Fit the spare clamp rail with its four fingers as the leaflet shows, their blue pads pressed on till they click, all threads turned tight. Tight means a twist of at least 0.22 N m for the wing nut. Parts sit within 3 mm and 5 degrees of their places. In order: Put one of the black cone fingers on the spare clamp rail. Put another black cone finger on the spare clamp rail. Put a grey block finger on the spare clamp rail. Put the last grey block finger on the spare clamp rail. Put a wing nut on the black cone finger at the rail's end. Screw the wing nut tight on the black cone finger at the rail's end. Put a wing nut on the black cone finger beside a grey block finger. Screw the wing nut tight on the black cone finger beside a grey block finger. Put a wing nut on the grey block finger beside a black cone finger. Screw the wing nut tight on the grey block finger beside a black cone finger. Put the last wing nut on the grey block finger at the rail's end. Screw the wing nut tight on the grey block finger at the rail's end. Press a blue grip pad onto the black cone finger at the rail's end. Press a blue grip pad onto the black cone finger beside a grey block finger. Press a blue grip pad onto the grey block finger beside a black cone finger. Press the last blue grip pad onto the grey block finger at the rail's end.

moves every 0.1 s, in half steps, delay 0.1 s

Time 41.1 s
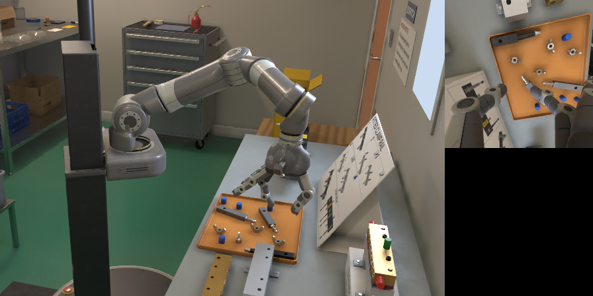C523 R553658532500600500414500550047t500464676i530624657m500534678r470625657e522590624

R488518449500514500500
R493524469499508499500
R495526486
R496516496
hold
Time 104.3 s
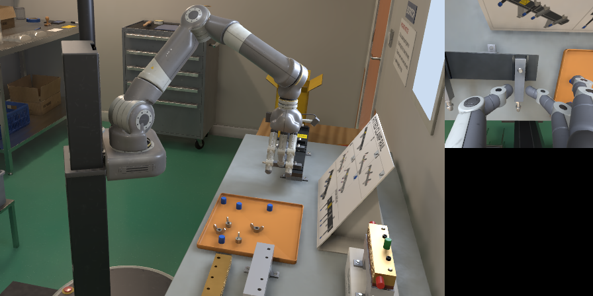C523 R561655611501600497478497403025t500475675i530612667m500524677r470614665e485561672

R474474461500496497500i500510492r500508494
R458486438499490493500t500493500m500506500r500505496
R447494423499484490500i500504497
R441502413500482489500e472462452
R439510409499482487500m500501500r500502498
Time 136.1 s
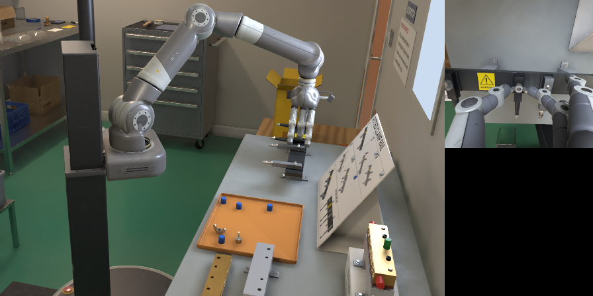C523 R583653664500600499479499402032t500471675i530599675m500527677r470599675e487560667

R499502499
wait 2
R497500500t500513496m500480493
R497498500t500499500m500499500
Rt500498500m500501500
Rt500497500m500502500
Rt500497500m500503500
Rt500494500i500507496m500506500r500507496
Ri500514491r500514491
Ri500518488r500514491
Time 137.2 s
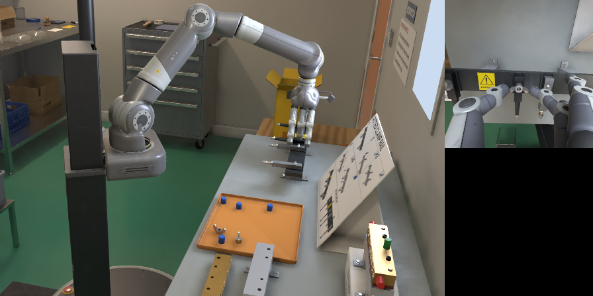C523 R583653665500600499479499402044t500465676i530602673m500533678r470603673e487560667

Ri500517488r500514490
R490496498497500500500i500512491r500513490
R480492497494500500500i500507494r500510492
R476492492493500501500r500506495
R476494486493500501500i500502498
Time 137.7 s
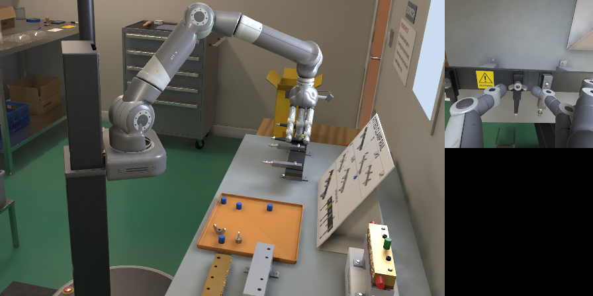C523 R581652664500600496479496402049t500463676i530622659m500535678r470623659e484558667

R479498481494500503500i500503497
R486498483494500503500i500504496r500501499
R516498493
R542500504
R548502490i500504496
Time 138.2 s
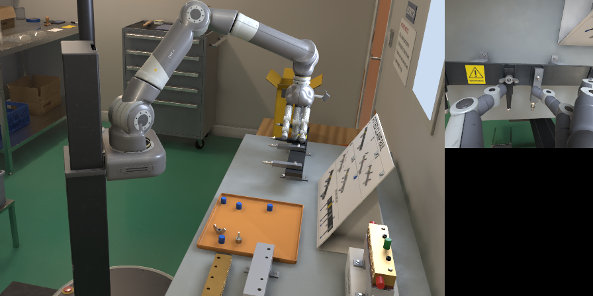C523 R580651661498600491479491403049t500463675i530622660m500535678r470624657e487560668

R541500467
R516498450t500499500i500503497
R491500443
R463500458t500501500
R447498481t500503500
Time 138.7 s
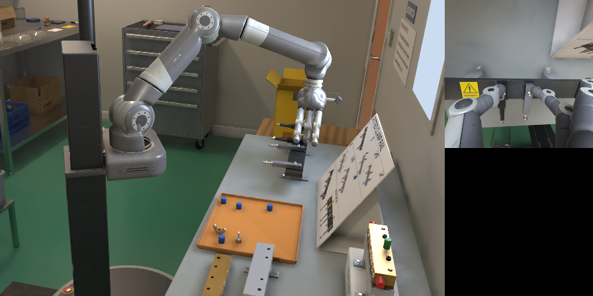C523 R586652651498600492479491403052t500460676i530621660m500535678r470625657e489560664

R446498512i500503497
R456500535
R483500552
R509502557t500499501i500503497
R535502541
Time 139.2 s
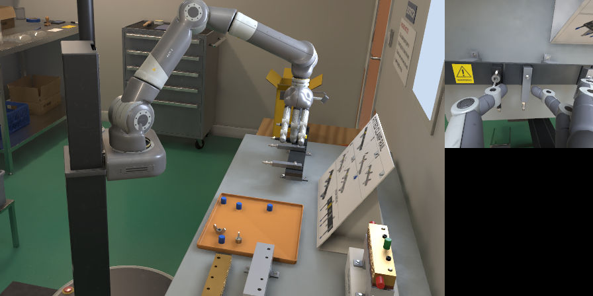C523 R577651657499600492478492403047t500465675i530620661m500535678r470625657e483557667

R550502519t500497501i500503497
R550500486t500497500i500503497
R537500460t500497500i500503497
R510500447i500503497
R483500444
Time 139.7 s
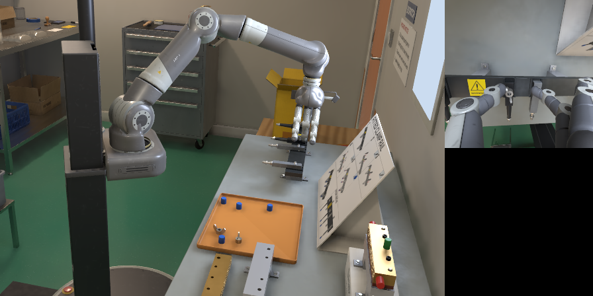C523 R587652656498600491479491403052t500460676i530617664m500535678r470625657e492563666

R459498462
R447498487t500503499
R450498520
R460500543t500503500
R488502555i500506495
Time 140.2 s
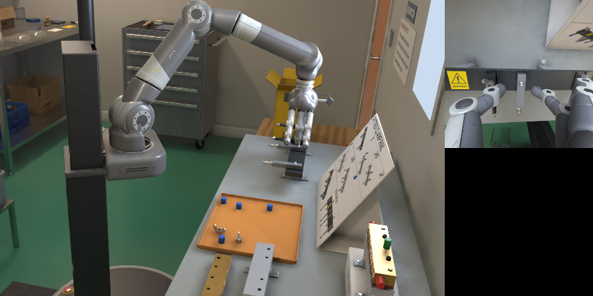C523 R577652652499600492478492403049t500463675i530616665m500535678r470625657e482555665

R517502553
R541502535
R553502510t500497500i500505496
R546500479t500496500i500505496
R531500454i500505496
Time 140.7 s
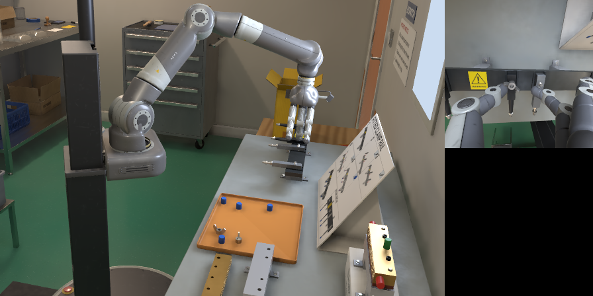C523 R585652661498600491479491403049t500463676i530620661m500535678r470625657e490562667

R503498445t500499500i500504496
R478498450
R454498469t500502500i500503497
R444500495t500503500
R450500525t500504500
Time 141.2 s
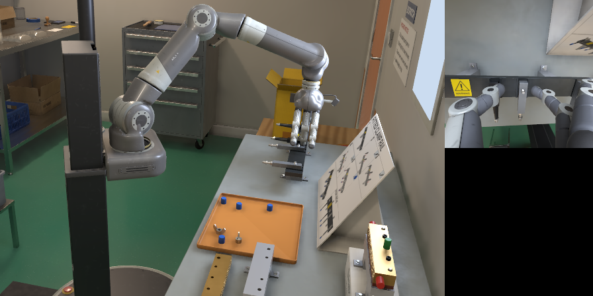C523 R581652650498600492478492403052t500460676i530622660m500535678r470625657e485557664

R467500547i500504496
R497500555
R524502552
R544502530t500497500i500503497
R554502502
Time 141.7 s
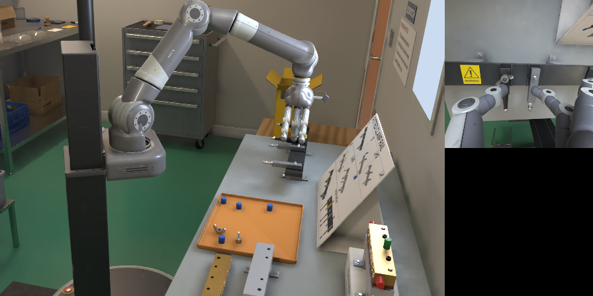C523 R580652661498600491479491403047t500465676i530622660m500535678r470625657e486560668

R543500470t500496500i500503497
R526500451
R496498446
R469498452t500501500i500503497
R451498474
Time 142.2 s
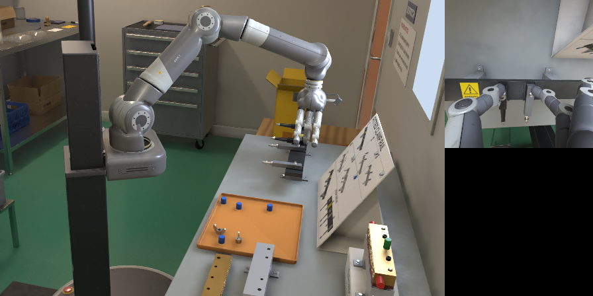C523 R586653652498600492479491403053t500459676i530621661m500535678r470625657e490560664

R445498502t500503500
R456500533t500504500i500503497
R471502551
R496504551i500503497
R516502540i500503497
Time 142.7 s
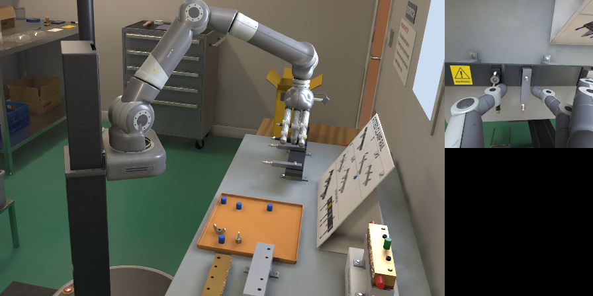C523 R576653656498600492478492403047t500465676i530619662m500535678r470625657e482556666

R528502524t500497500i500503497
R529502511i500503497
R528502498t500496501
R526502490t500495501i500505496
R519500485t500496501
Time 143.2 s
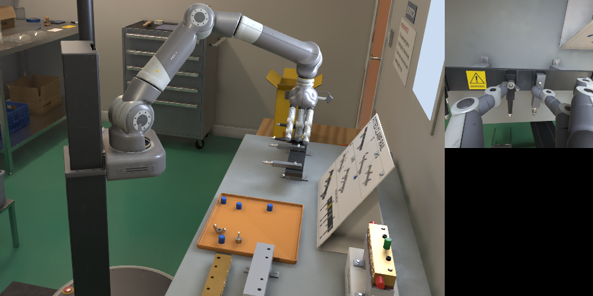C523 R582653661498600491479491403049t500463676i530616665m500535678r470625657e488561667

R515498486i500506495
R512500489i500505496
R507500490t500502500i500504496
Rt500504499
Rt500506499
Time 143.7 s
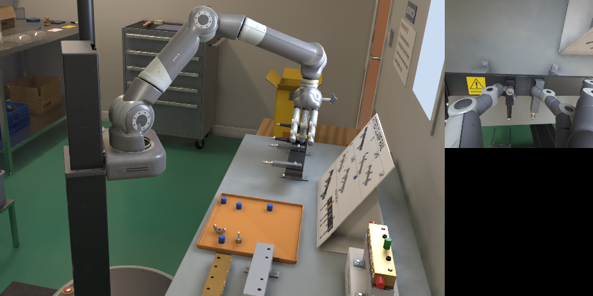C523 R585653660498600492480492402056t500456677i530623659m500535678r470625657e490562667

Rt500508499
R496498501t500509499
R490492510t500510498
R491476505t500509498
R493460496t500504499m500499500
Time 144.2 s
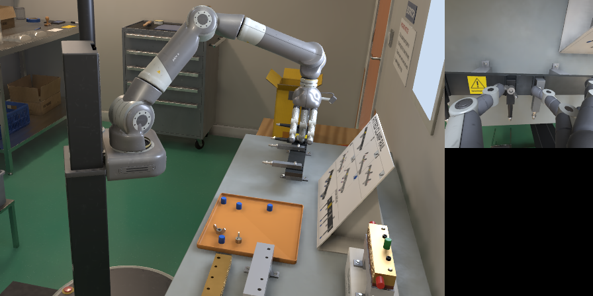C523 R584652661498600492479491403050t500462676i530624657m500535678r470625657e488561667

R485460473502506496500t500503500i500498502m500494499r500498502
R476470451506514492500t500499501i500501500m500499500r500500499
R469480438507522488500e458464479
R468492437507530488500e457466480
R471500445507532488500r500503497
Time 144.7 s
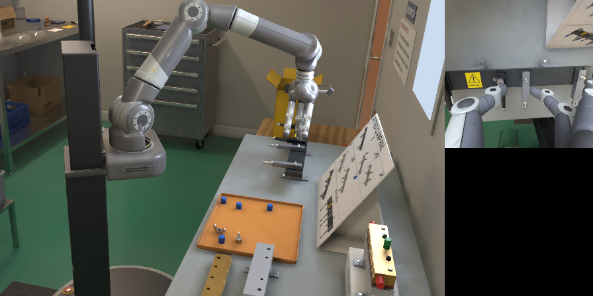C523 R579644650505600496466497406046t500464676i530624657m500533678r470621660e478552661

R475500447507532488500r500503497
R473502448507532488500r500503497
R473504451508532485500
R475504452508532485500r500503497
R476504451506532486500r500503497
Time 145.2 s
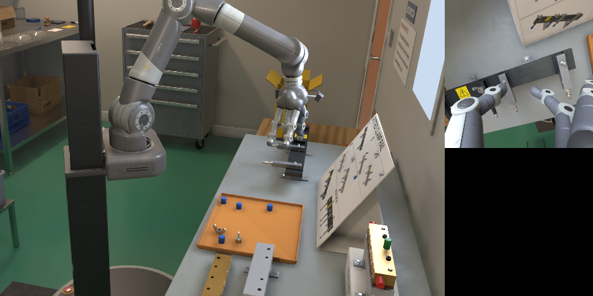C523 R572645636517599501439511421047t500464676i530624658m500534678r470619662e468544654

R476504451506534486500r500503497
R473504451506534486500r500503497
R473506451505532487500r500504496
R475508450505532490500
R476506448506534495500r500506495
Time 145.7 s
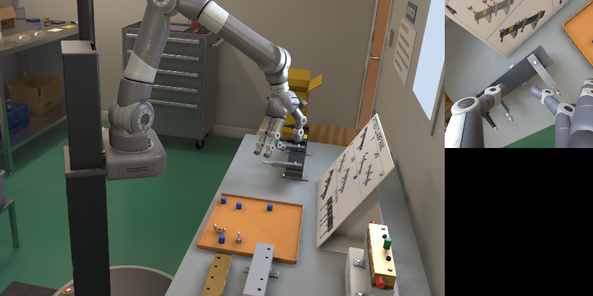C523 R566647622530596499420524445047t500464676i530624658m500534678r470615665e458540647

R476506448507536496500
R476506448506536497500
R473506448506536500500r500505496
R475506450507534499500r500505496
R475508447507534499500r500505496
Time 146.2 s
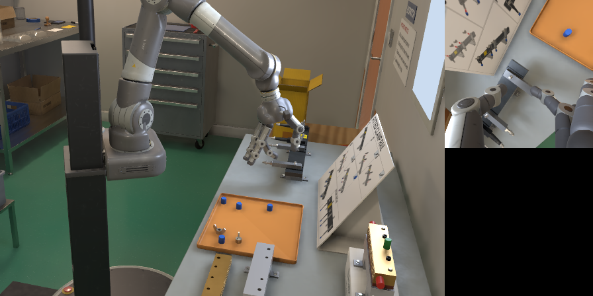C523 R560649607531595495407529478047t500464676i530624658m500534678r470620662e456539644

R475506447507534499500r500504496
R476506448507536499500
R473506448507536499500
R473506448507536499500
R475506447506534497500
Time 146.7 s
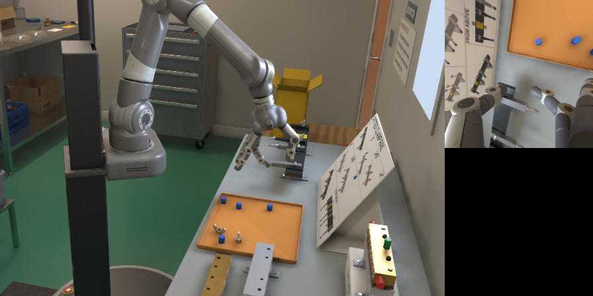C523 R554651593530595492406531513047t500464676i530624658m500534678r470624657e458540645

R476506448506534497500
R476508448506536497500
R475508447506536497500
R475506447506534497500
R475506447506534497500
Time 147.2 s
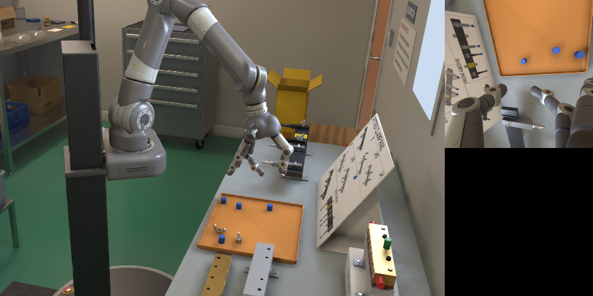C523 R547653578529595488417531545047t500464676i530624658m500534678r470624657e464542647

R475506447509534497500
R476506448511534500500
R475506447514534500500
R475508447516532499500
R475506447517530498500
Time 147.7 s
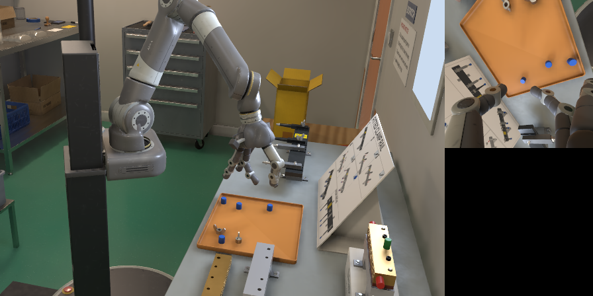C523 R541655563526596489437525573047t500464676i530624658m500534678r470624657e474545643

R476506445517530498500
R476506445517532498500
R475506447519532496500
R473508448517530495500
R473508445516530493500
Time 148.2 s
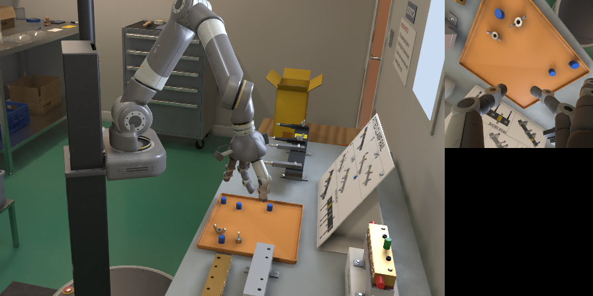C523 R535657549526597498463512592047t500464676i530624658m500534678r470624657e485549632

R473508445513532493500
R472508444512534492500
R469510438512532492500
R468510434509528492500e516516450
R472510441504520496500e511514457
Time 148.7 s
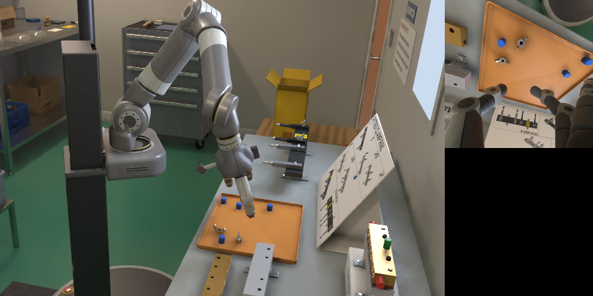C523 R528659532532595501493501600047t500464676i530624658m500534678r470624657e491554619

R477510455500512497500
R487516474499506499500
R492520488
R496514496
hold
